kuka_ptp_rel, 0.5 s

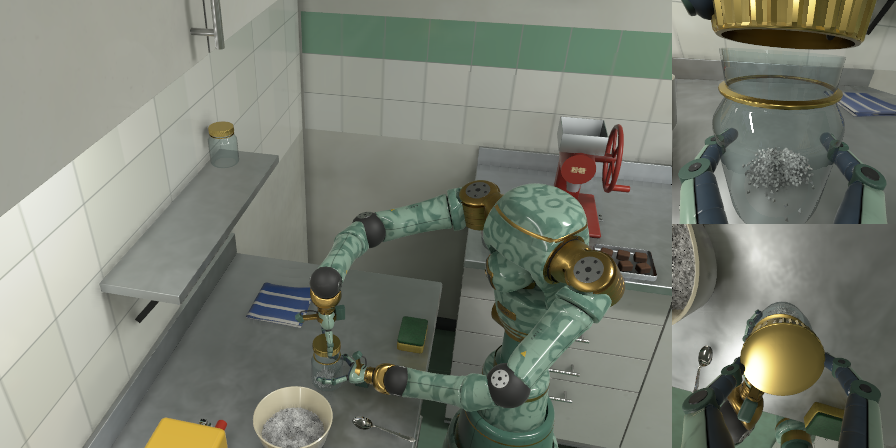R joints 76 34 -70 79 -106 97 -29, 475 -151 115, 0 0 -100, -33 -94 0, 54, tips 0 -34 96, 0 32 97. L joints 55 8 -92 66 -81 -20 -129, 476 -153 40, 62 -78 -9, -78 -62 0, 64, tips 0 34 96, 0 -41 96. Torso joints 413. Camera 991 763 1118, -43 -72 -55, -86 52 -1

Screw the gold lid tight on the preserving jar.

R: PTP_REL {A1 -0.87, A2 -0.18, A3 -0.43, A4 -0.47, A5 -0.56, A6 -1.13, A7 -0.22}
R: GRIP(39.7)
L: PTP_REL {A1 0.05, A2 -0.04, A3 -0.04, A4 -0.12, A5 -0.13, A6 0.02, A7 0.22}
L: GRIP(48.7)
